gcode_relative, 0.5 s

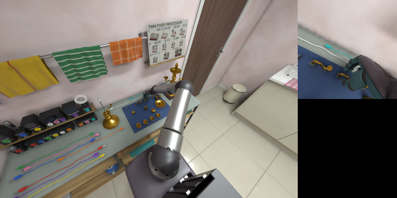R 655 -238 868, 1 17 -98, 100 -6 0, 22, tips 15 28 125, 24 65 125, 6 65 126, -10 41 66, -21 39 59. Base. Camera 11 111 1655, 58 -35 -74, -52 -86 0

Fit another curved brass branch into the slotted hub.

G91 G1 X0.2 Y-0.4 Z-0.6 A0.0 B0.0 C0.0 S11.0
M100 (thumb) 0.2 6.7 0.0
M100 (index) 0.0 -5.4 0.0
M100 (middle) 0.0 -6.4 0.0
